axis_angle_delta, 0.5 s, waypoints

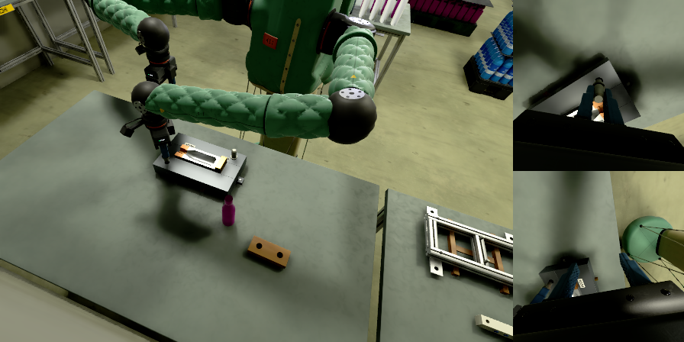R 540 -255 169, 0 1 -100, -99 -15 0, 71. L 714 -131 104, 0 0 -100, -60 -80 0, 17. Base. Camera 1098 354 763, -57 -23 -79, -48 87 9

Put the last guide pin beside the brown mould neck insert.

right position: 0.0 0.0 0.0
left position: 0.2 0.0 -1.1; gripper: 0.0
base: 0.0 0.0 0.0
